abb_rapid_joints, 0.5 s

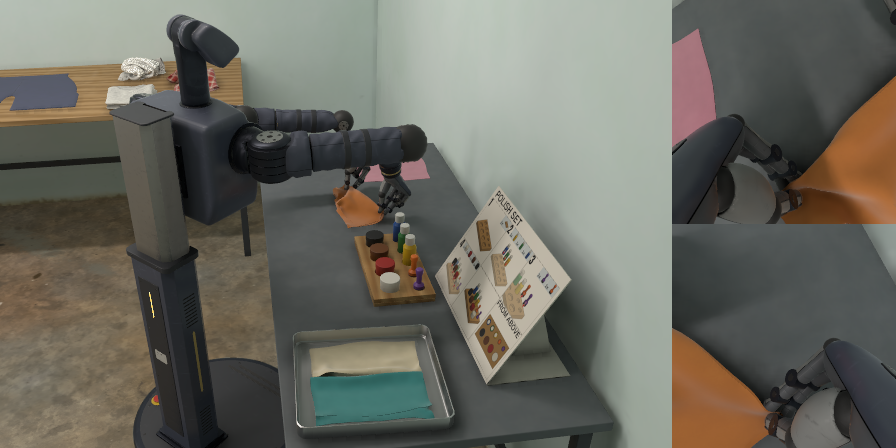R joints 93 44 -118 92 79 -55 70, 547 -225 35, -37 17 -91, 89 -23 -40, 0, tips 17 33 124, 24 45 124, 6 43 124, -10 43 56, -22 42 51. L joints 70 -2 -76 44 67 -72 13, 612 -47 31, -37 16 -91, -76 51 40, 0, tips 15 -34 125, 25 -49 125, 8 -49 126, -10 -43 56, -22 -42 51. Torso joints 669. Base. Camera -996 -1266 1070, 68 54 -50, 62 -79 -1
T_ROB_R: MoveAbsJ [92.8,43.8,-118.2,92.3,78.6,-55.1,70.4], vmax, fine, tool0;
T_ROB_R: g_MoveTo 0.0;
T_ROB_R: Set_thumb [16.6,33.5,123.5];
T_ROB_R: Set_index [24.4,45.5,124.0];
T_ROB_R: Set_middle [5.6,43.3,123.6];
T_ROB_R: Set_ring [-10.2,43.1,56.1];
T_ROB_R: Set_little [-22.0,41.7,51.0];
T_ROB_L: MoveAbsJ [70.2,-2.3,-75.9,43.9,66.9,-71.7,12.6], vmax, fine, tool0;
T_ROB_L: g_MoveTo 0.0;
T_ROB_L: Set_thumb [14.5,-34.1,125.3];
T_ROB_L: Set_index [24.7,-49.3,125.4];
T_ROB_L: Set_middle [8.2,-48.8,126.4];
T_ROB_L: Set_ring [-10.2,-43.1,56.1];
T_ROB_L: Set_little [-22.0,-41.7,51.1];
Set_torso [668.6];
Set_base [0.0,0.0,0.0];

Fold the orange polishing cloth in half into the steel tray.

T_ROB_R: MoveAbsJ [91.0,42.7,-118.2,88.7,79.1,-53.3,68.3], vmax, fine, tool0;
T_ROB_R: Set_thumb [16.9,50.6,117.3];
T_ROB_R: Set_index [20.7,38.0,120.5];
T_ROB_R: Set_middle [5.0,37.6,120.1];
T_ROB_R: Set_ring [-10.4,43.4,56.0];
T_ROB_R: Set_little [-21.5,41.5,51.2];
T_ROB_L: MoveAbsJ [71.7,-5.3,-79.7,36.7,71.4,-68.6,9.4], vmax, fine, tool0;
T_ROB_L: Set_thumb [17.5,-59.0,115.6];
T_ROB_L: Set_index [20.2,-38.6,120.8];
T_ROB_L: Set_middle [4.5,-36.7,119.8];
T_ROB_L: Set_ring [-10.7,-42.6,55.6];
T_ROB_L: Set_little [-21.4,-41.1,51.8];
Set_torso [670.0];
